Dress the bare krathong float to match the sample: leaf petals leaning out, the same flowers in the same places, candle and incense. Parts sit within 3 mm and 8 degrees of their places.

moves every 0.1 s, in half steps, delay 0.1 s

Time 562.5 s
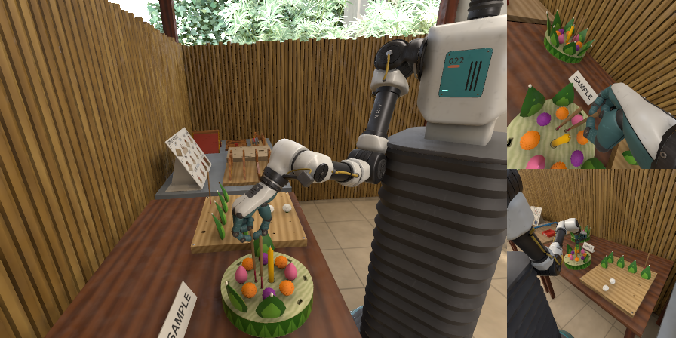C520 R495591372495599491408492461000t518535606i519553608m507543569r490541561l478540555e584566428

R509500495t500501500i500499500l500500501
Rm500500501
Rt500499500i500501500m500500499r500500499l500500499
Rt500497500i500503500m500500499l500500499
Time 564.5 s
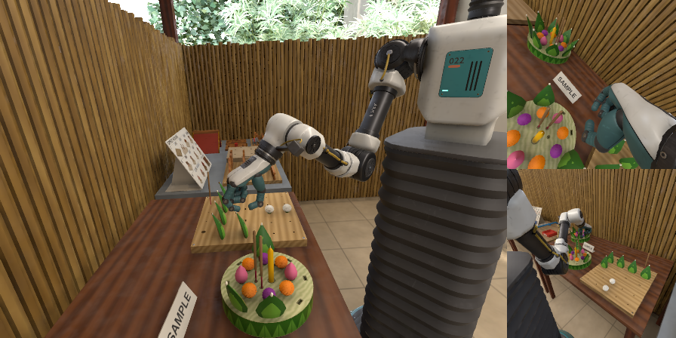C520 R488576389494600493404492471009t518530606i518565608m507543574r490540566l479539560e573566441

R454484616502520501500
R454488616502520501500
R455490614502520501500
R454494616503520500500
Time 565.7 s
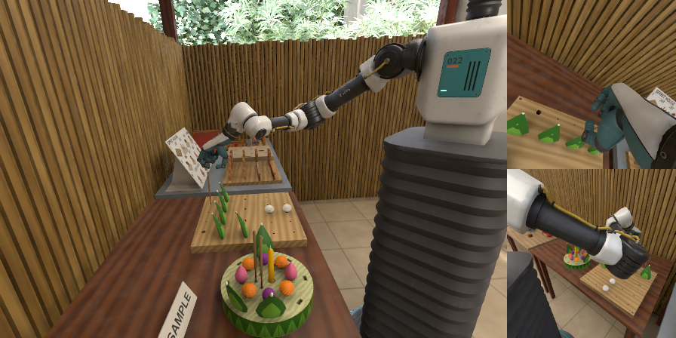C520 R457576464492600500401492515009t518530606i518565608m507543574r490540566l479539560e555532504

R461516596503518500500
R469518580503514500500
R475524562502510501500
R483526542502508501500
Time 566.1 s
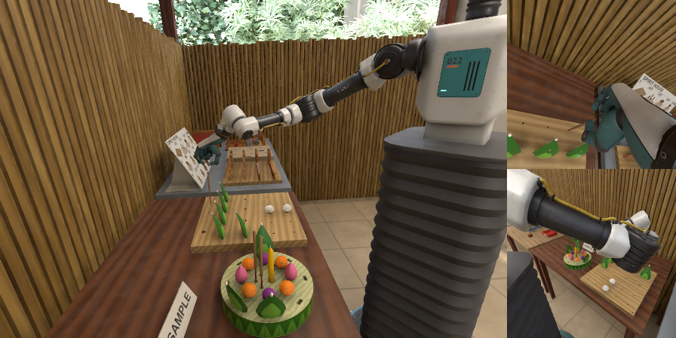C520 R449580484493600501404493526009t518530606i518565608m507543574r490540566l479539560e554531503

R492526527502506501500
R499520512
R500512503
hold
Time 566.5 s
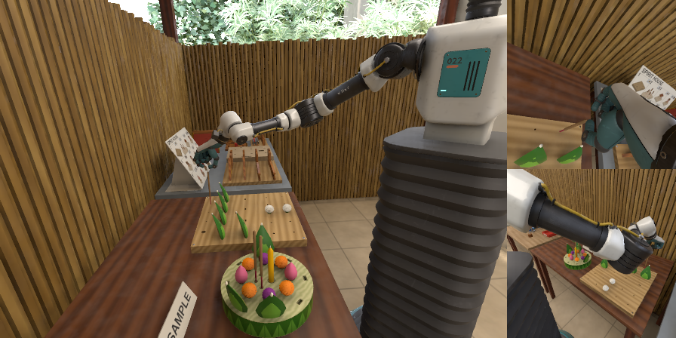C520 R446585489492600502405492529009t518530606i518565608m507543574r490540566l479539560e553534499

R503498500
hold
hold
R503502500
R503510500
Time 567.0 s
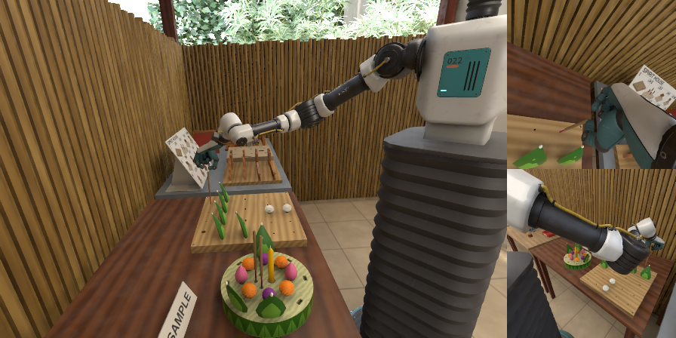C520 R446586489492600502405492529009t518530606i518565608m507543574r490540566l479539560e554535499

R506522499
R506528499502500501500
R504528498
R501522496
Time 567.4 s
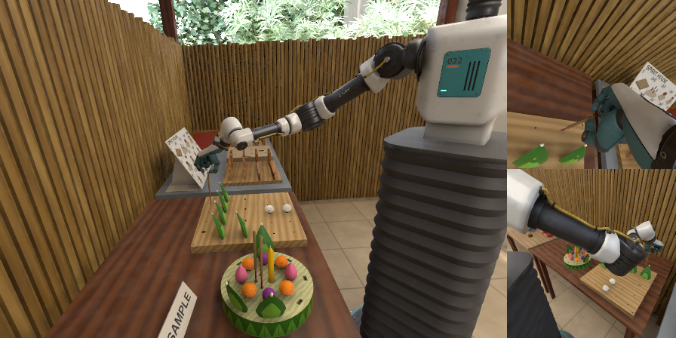C520 R447592490492600503405492529009t518530606i518565608m507543574r490540566l479539560e554539496

R500514493
R500508490
R502500491
R502498494t500505500i501495500
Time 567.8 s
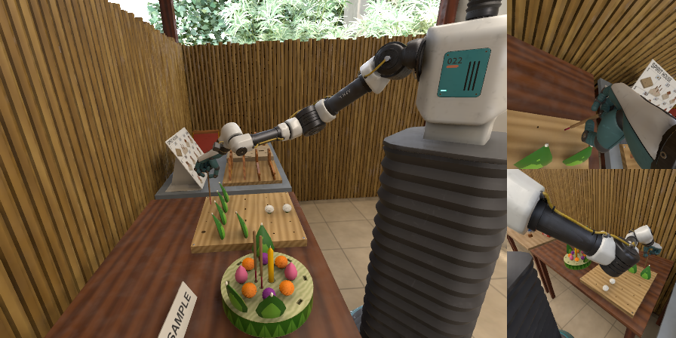C520 R446595488492600503405491529009t518530606i518565608m507543574r490540566l479539560e554541493

hold
R503498500i501495500
Ri500495500
R503496500i500495500
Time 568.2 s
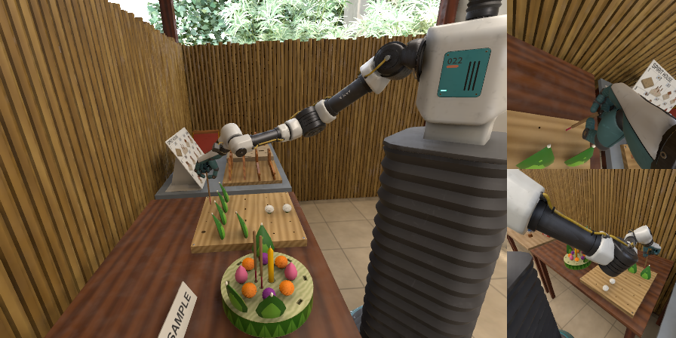C520 R446596488492600503405491529002t518534606i519559608m507543574r490540566l479539560e554541493

Rt500501500i500495500
Rt500502500i501495499
Rt500503500i501495499
Rt500500499i500498498
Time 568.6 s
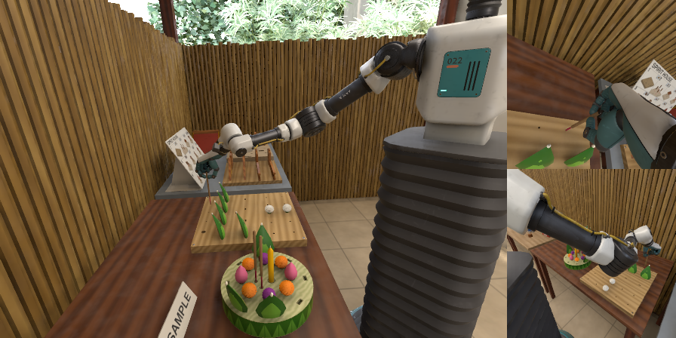C520 R446596488492600503405491529000t518535606i519554608m507543574r490540566l479539560e554541493

Rt500501499m500500498r500500498l500500498
Rm500500497r500500497
R503494500t500503499i500498500m500500497l501500497
R503490500m500500497r500500497
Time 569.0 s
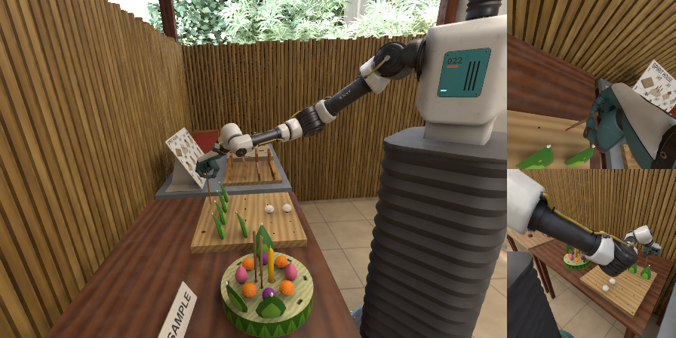C520 R446596488492600503405491529000t517535606i519554607m507543572r491540564l479539558e554541493

R503484500
R504474498t501502499m500500498r499501498l500501498
R504462498
R502452497
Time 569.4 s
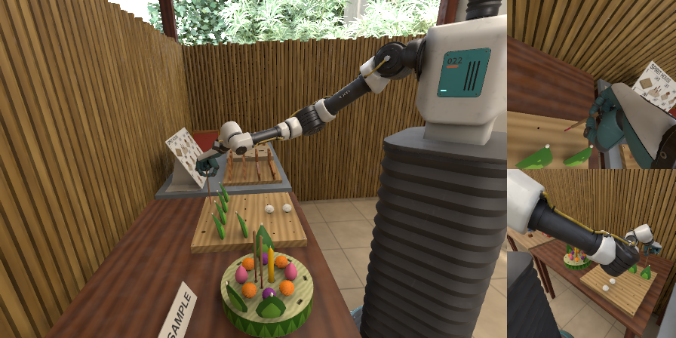C520 R446592488492600503405491529000t518536606i519554608m507543569r490540561l479540555e554539496

R503446490
R505438474500496500500
R507432455500492500500
R511432427500488500500
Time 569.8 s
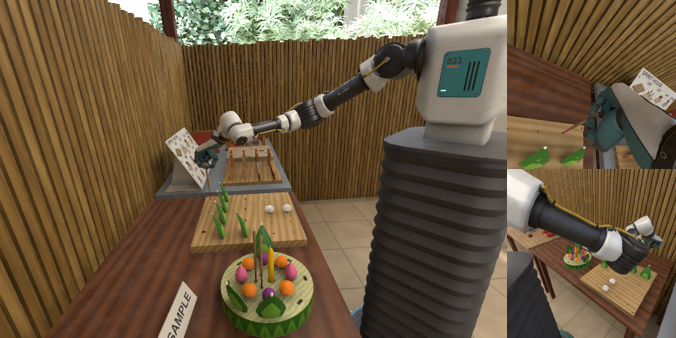C520 R446581484491600503404491528000t518536606i519554609m507543569r490541561l479540555e553533500

R515436405498486499500
R519444393498484499500
R522454386500482500500
R529460381500480500500
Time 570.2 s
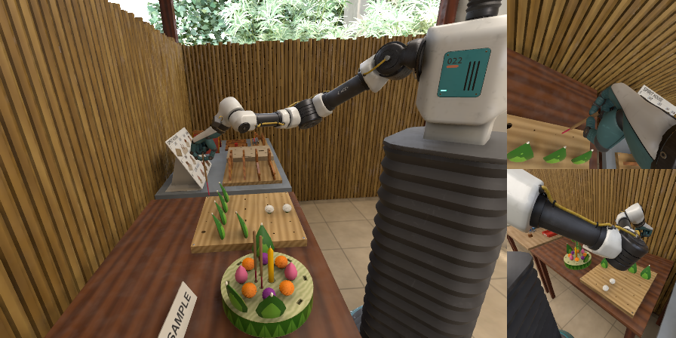C520 R449568464491600501402491517000t518536606i519554609m507543569r490541561l479540555e550537492

R533466382500480500500
R539472384499480502500
R544478385497480500500
R549482387498478499500
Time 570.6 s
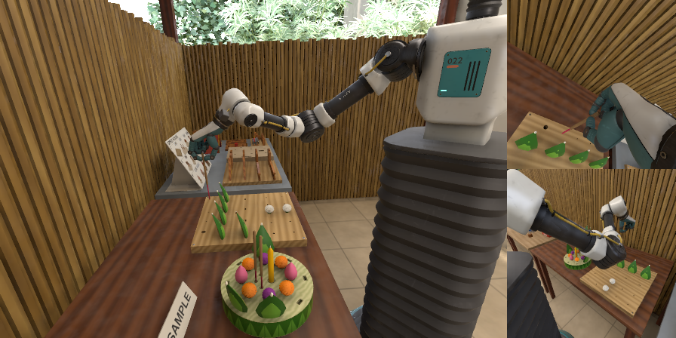C520 R456562439491600500400491503000t518536606i519554609m507543569r490541561l479540555e550547475

R557484387500478500500
R561490391500480500500
R565494393498480499500
R571500395498478499500t500502499i501497498m500501499
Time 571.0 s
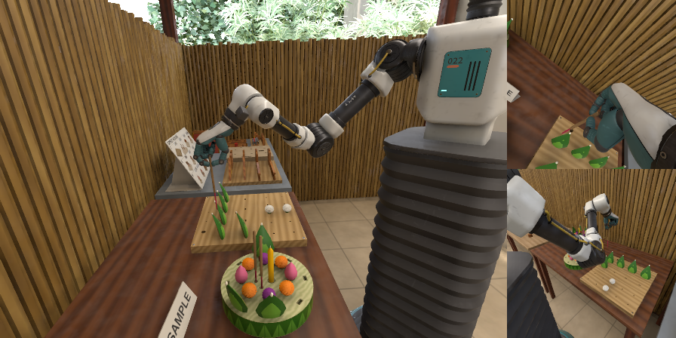C520 R468560415491600498401491487000t518536606i519554609m507543569r490541561l479540555e555555455

R575508399500480500500
R578518406500480500500
R577526410497480500500
R573538422497484500500
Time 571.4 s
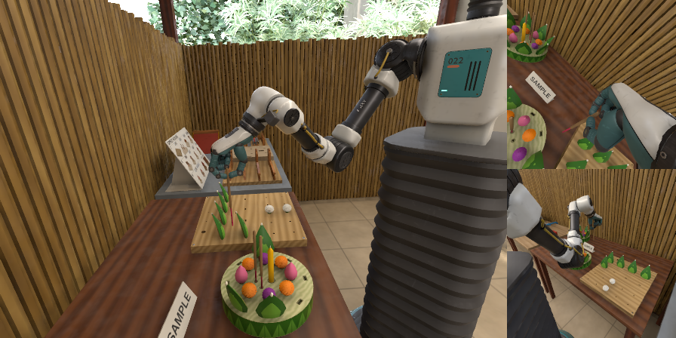C520 R484563394492600496404491472000t518536606i519554608m507544568r490541561l479540555e568562437

R566546434498486499500
R552552452500488500500
R537554468500492500500
R522550481
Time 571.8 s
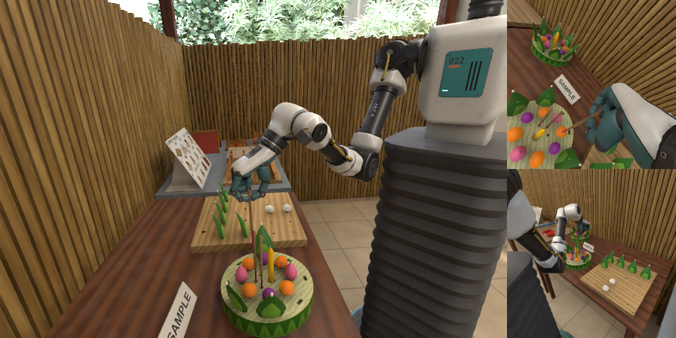C520 R496574381492600495407491463000t518536606i519553608m507544568r490541561l479540555e582566430

R512540491498498499500
R505526496
R503516500
hold
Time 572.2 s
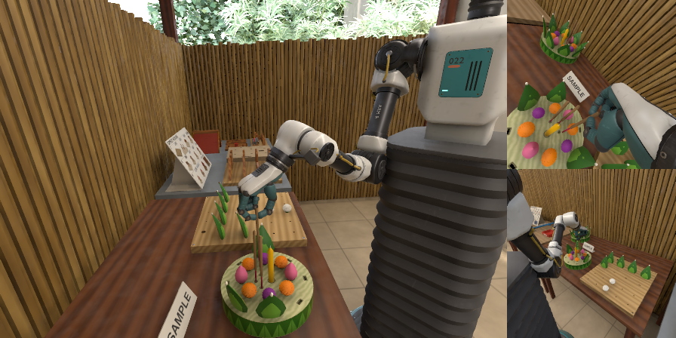C520 R498582379493600494408491462000t518536606i519553608m507544568r490541561l479540555e585568431

hold
R503496500
hold
R503498500
R502502497
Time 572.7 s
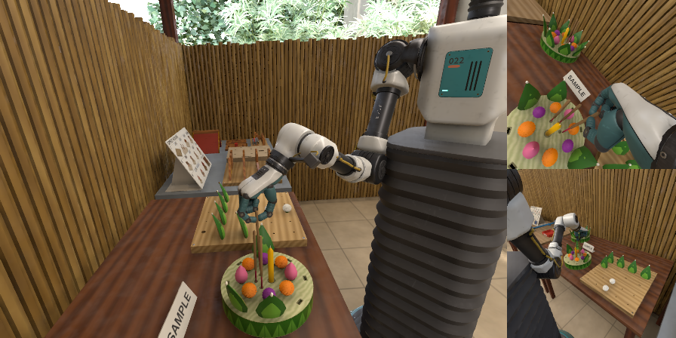C520 R498583379493600494408491462000t518536606i519553608m507544568r490541561l479540555e585568431

R502508494
R503508492
R504504495502500501500
R502502497
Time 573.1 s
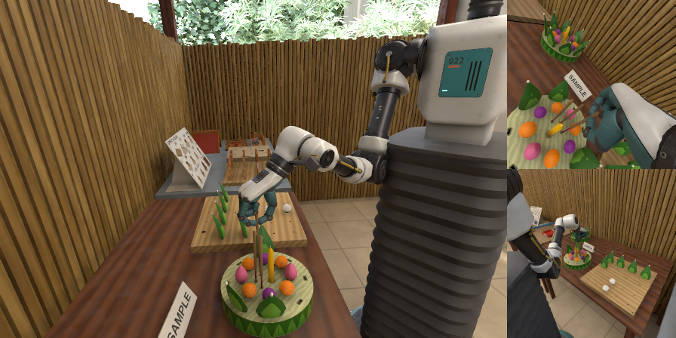C520 R498585378493600494408491462000t518536606i519553608m507544568r490541561l479540555e586568430

hold
R503500500
R503502500
R503504500
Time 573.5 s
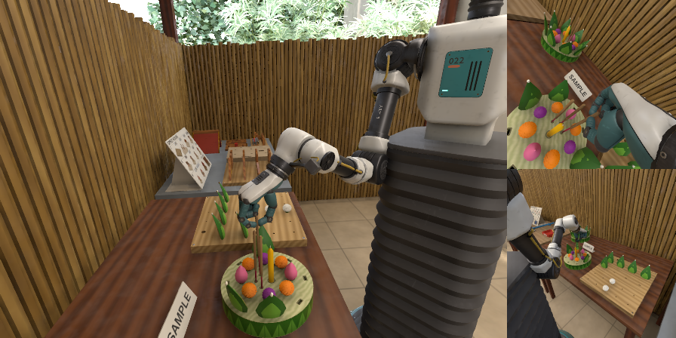C520 R497585378492600494408491462000t518536606i519553608m507544568r490541561l479540555e586568430

R503502500
R503500500
hold
hold
hold
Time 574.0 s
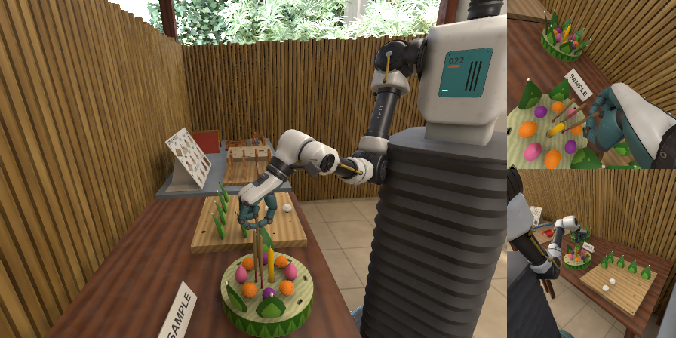C520 R497586378492600494408491462000t518536606i519553608m507544568r490541561l479540555e586568430

R504498501498500499500
R503502502
R502506501497500498500
R502508501
R502506501500500497500
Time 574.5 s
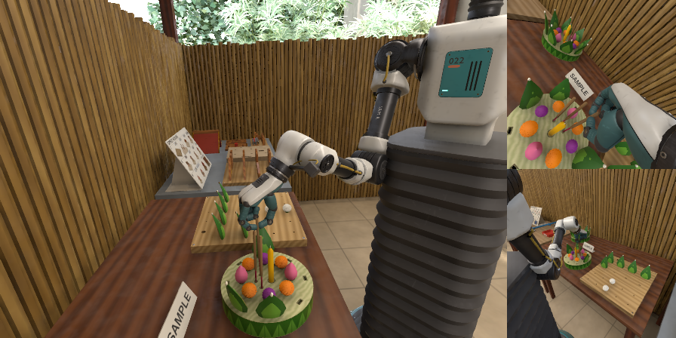C520 R498588378494600493408492462000t518536606i519553608m507544568r490541561l479540555e586568432

R500506500
R500506500
R503506500
R503506500
